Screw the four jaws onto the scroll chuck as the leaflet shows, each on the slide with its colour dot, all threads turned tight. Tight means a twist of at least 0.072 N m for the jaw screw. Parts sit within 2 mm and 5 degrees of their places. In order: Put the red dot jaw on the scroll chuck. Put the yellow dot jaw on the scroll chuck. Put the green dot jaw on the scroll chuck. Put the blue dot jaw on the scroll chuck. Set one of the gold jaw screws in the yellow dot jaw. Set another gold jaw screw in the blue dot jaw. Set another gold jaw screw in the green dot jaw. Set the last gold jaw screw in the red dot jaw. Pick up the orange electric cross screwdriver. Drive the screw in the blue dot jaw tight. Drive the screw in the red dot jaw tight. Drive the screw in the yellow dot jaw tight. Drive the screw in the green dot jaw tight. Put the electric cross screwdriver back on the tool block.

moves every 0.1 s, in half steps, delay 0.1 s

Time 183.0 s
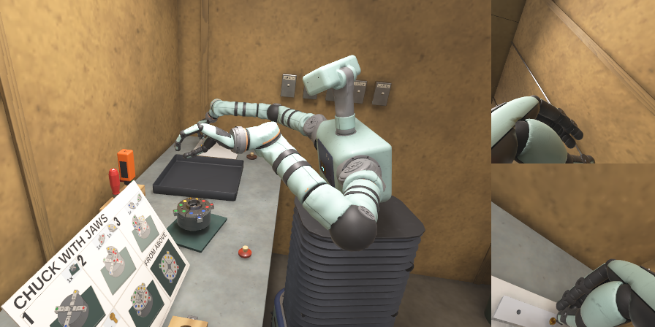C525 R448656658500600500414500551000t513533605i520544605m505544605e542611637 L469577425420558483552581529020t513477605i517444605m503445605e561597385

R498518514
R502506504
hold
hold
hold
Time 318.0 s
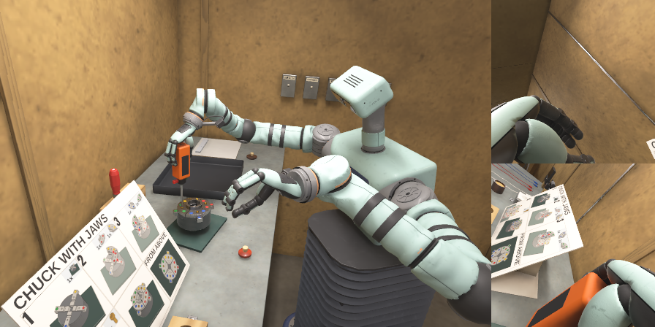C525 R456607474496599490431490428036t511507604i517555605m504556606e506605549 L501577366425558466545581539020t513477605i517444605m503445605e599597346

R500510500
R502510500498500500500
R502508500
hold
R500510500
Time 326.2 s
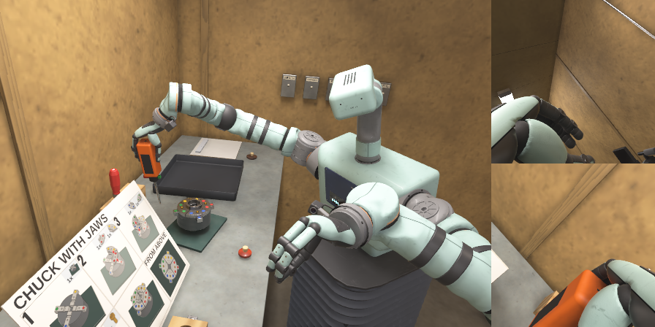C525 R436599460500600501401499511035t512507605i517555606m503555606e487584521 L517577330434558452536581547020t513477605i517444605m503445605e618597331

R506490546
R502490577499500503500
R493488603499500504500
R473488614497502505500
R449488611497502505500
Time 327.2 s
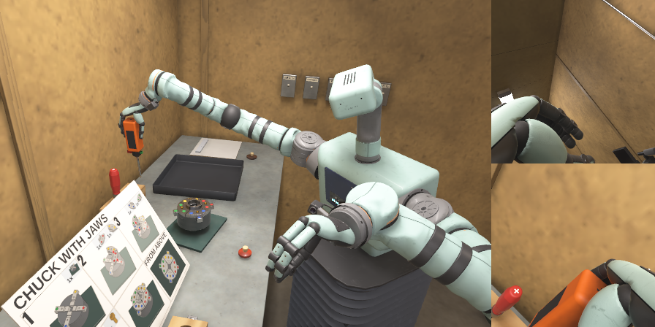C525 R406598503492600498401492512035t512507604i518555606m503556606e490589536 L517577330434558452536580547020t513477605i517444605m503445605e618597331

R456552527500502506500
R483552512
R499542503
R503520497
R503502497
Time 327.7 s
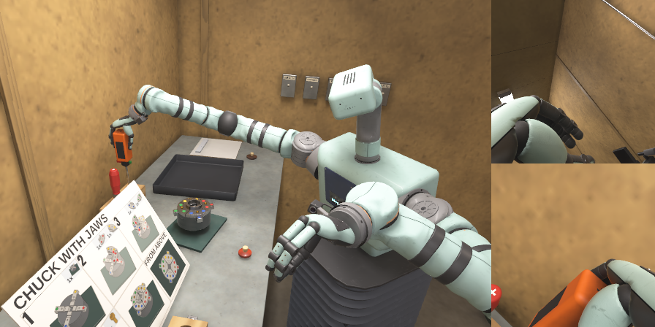C525 R399611507489599498401490513035t512507604i518555606m503556606e490595538 L517577331434558452536581547020t513477605i517444605m503445605e618597331

hold
hold
Rt504543486
hold
hold
R506492498
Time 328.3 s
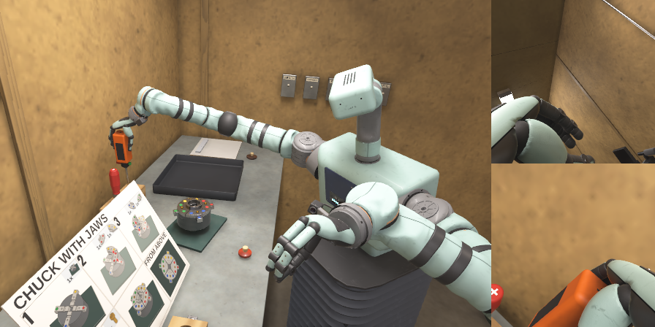C525 R399611506489599498401490513035t512507604i518555606m503555606e490595538 L517577330434558452536581547020t513477605i517444605m503445605e618597331

hold
hold
hold
R504504501
R504516501
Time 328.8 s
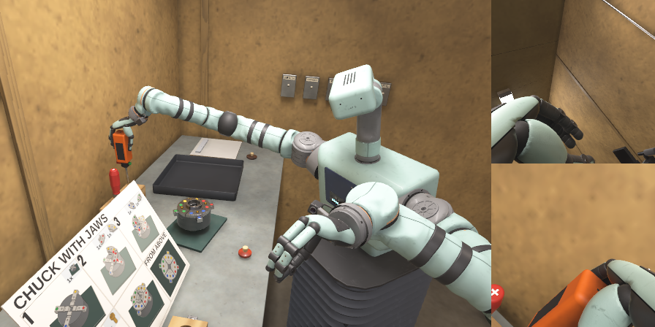C525 R400612506489599498401490513035t512507604i518555606m503555606e490595538 L517577330434558452536581547020t513477605i517444605m503445605e618597331

R504518501
R505518503498500501500
R507526510492500502500
R508538518489500504500
R505544517490500501500
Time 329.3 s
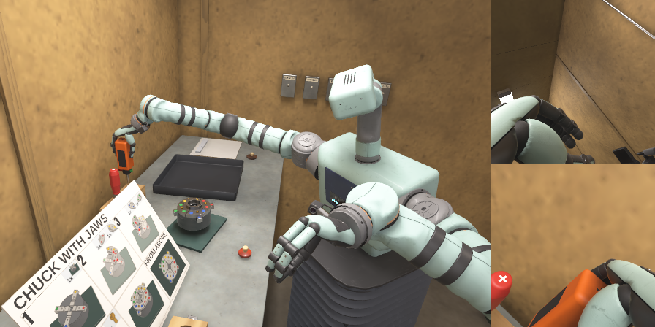C525 R400621508488599493402489514036t512507604i518555606m503555606e492599544 L517577330434558452536581547020t513477605i517444605m503445605e618597331

R504544513492500501500
R504534505
R504520501
R504506501
hold
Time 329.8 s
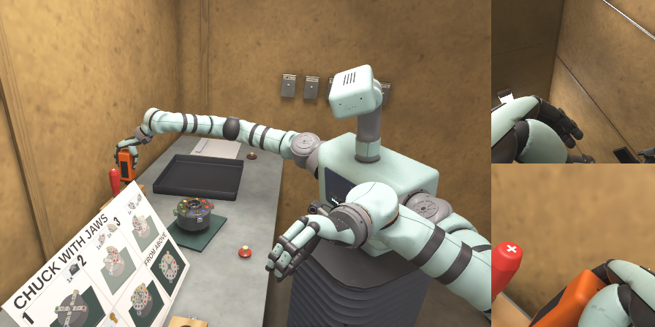C525 R400630510488599489402489514036t512507604i518555606m503555606e494602547 L517577330434558452536581547020t513477605i517444605m503445605e618597331

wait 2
R504496499t502523497i499485495m501491497
Rt499500500i500499500m500499500
Rt500499500i500501500m500501500
Rt500499500i500501500m500501500
R503496501t500499499i500501499m500502499
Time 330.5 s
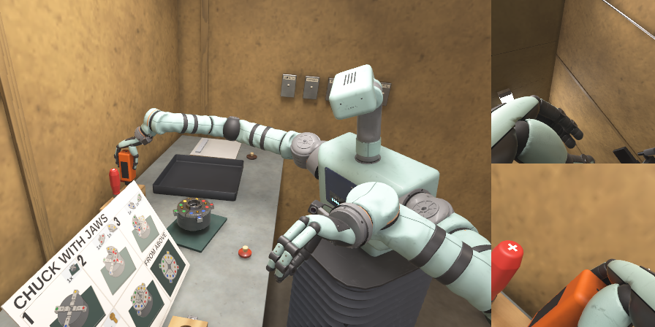C525 R401630510488599489402489514041t513505604i519558606m503558606e494603547 L517577330434558452536581547020t513477605i517444605m503445605e618597331

Rt500498499i500502499m500502499
Rt500496499i500511499m500511499
Rt500494500i499518499m500515500
Rt500491500i499517500m500516500
Ri499510500
hold
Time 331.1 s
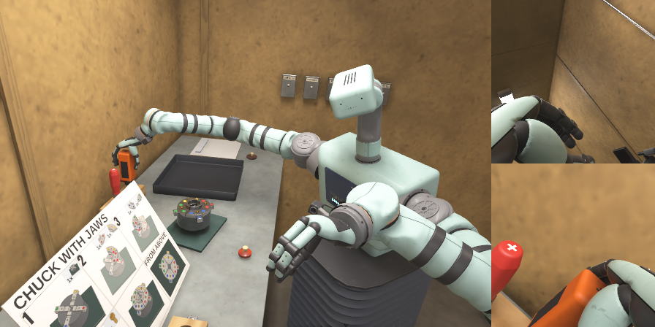C525 R401630510488599490402489514065t513497604i518575605m503574606e494602547 L517577330434558452536581547020t513477605i517444605m503445605e618597331

Rt500499501
R502488499t500501501
R502470499t500502501
R503448501t500505500
R504424501t500506500
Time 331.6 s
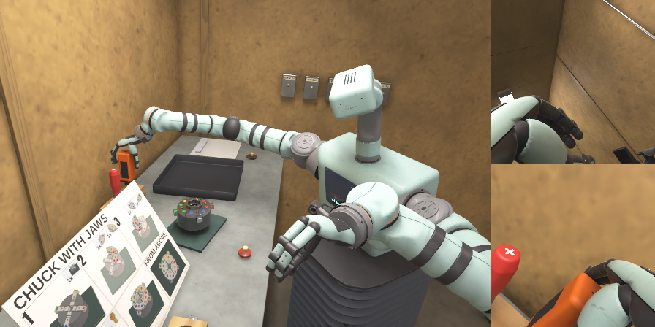C525 R400626510488599490402489514069t513496605i518577605m503577605e493601546 L517577330434558452536581547020t513477605i517444605m503445605e618597331

R506410500501500502500t500505500
R510404499499498504500t500503500
R527404498498498507500
R554408499499498511500e525466532
R574410502499496515500e539464550
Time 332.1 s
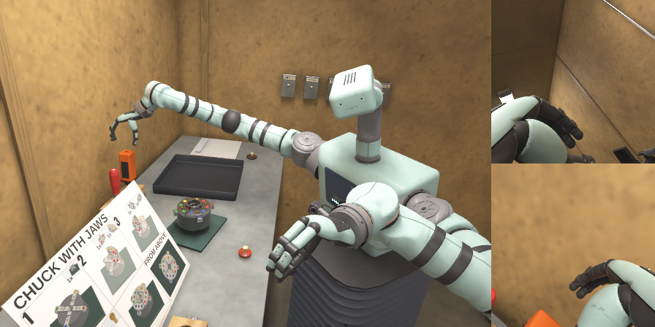C525 R404601509484598488402485513063t513501605i518577605m503577605e495591547 L517577330434558452536581547020t513477605i517444605m503445605e618597331

R584412500495492518500
R589416497495490523500
R591420490496490527500
R594430478496490528500
R597444463496490533500
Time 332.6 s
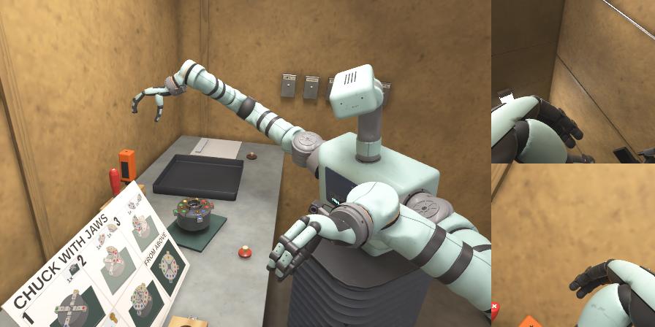C525 R427578508463591484407464507063t513502605i518577605m503577605e511582564 L517577330434558452536581547020t513477605i517444605m503445605e618597331

R599458448496488535500
R599474435497488537500
R589494423496488535500
R577514412498488532500
R544536413500492527500
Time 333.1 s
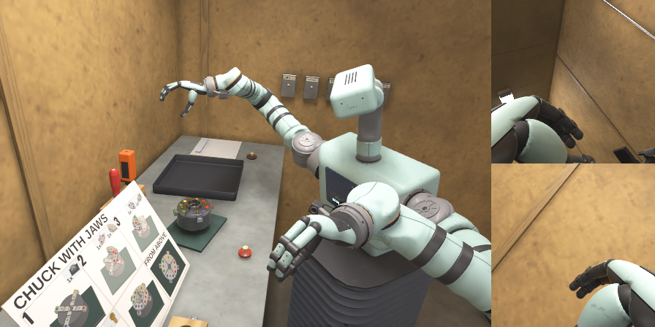C525 R452571491436573477425434500063t513502605i518577605m503577605e520579568 L517577330434558452536581547020t513477605i517444605m503445605e617597331

R499558418499494523500
R466572433498494520500e431550461
R447572454499494517500e450548470
R449556472500496513500e464544478
R464538484501498508500e474536483
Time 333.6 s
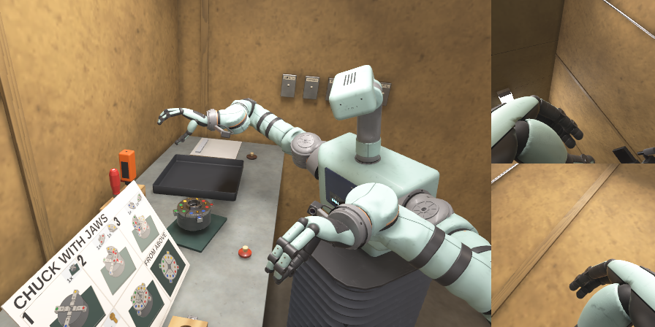C525 R446588473424559473439421497063t513502605i518577605m503577605e504591559 L517577330434558452536580547020t513477605i517444605m503445605e617597331

R481522493
R495508497
hold
hold
hold
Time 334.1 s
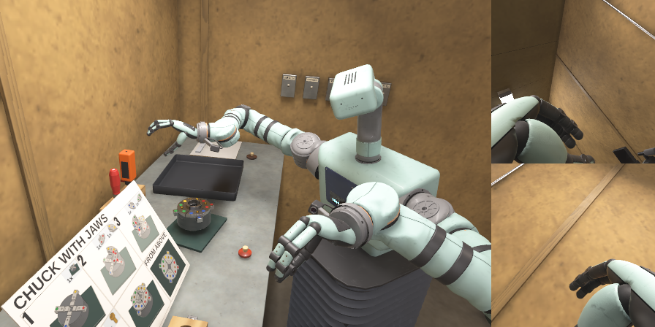C525 R442592471423557473441419497063t513502605i518577605m503577605e502594558 L517577330434558452536581547020t513477605i517444605m503445605e618597331

hold
R501498502
hold
R501496504
hold
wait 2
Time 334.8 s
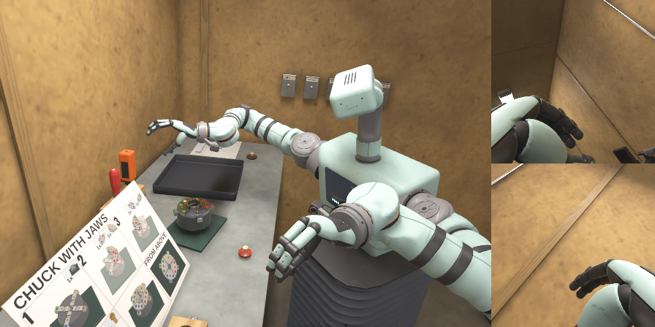C525 R442592472423557473441419497063t513502605i518577605m503577605e503593558 L517577330434558452536581547020t513477605i517444605m503445605e617597331

R502498499
hold
hold
hold
hold
hold
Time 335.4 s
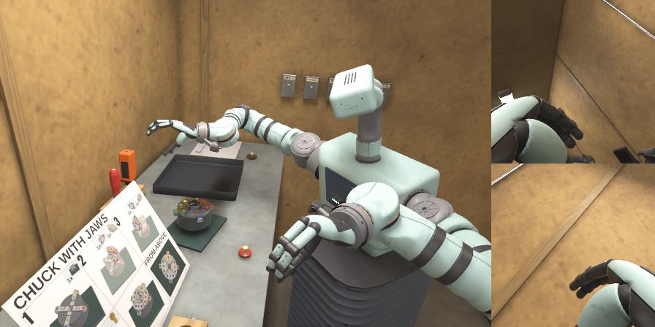C525 R442592471423557473441419497063t513502605i518577605m503577605e502594558 L517577330434558452536581547020t513477605i517444605m503445605e617597331

hold
hold
hold
hold
hold
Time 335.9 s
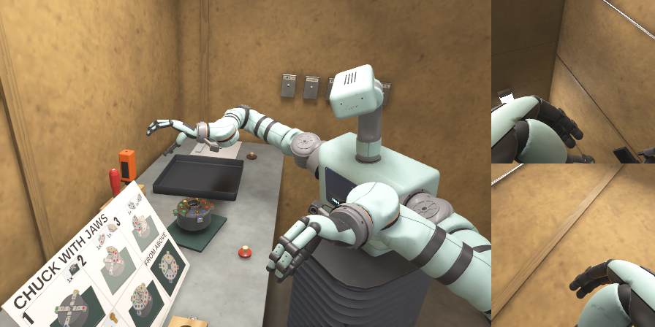C525 R442592471423557473441419497063t513502605i518577605m503577605e502594558 L517577330434558452536581547020t513477605i517444605m503445605e617597331

done
